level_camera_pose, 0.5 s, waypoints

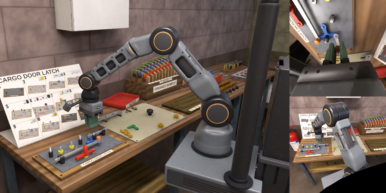R -208 479 1012, 0 100 0, -73 0 68, 14. Base. Camera 562, 1 33 94, 100 -3 0
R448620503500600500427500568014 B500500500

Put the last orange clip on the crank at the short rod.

R446625500500600500424500565000
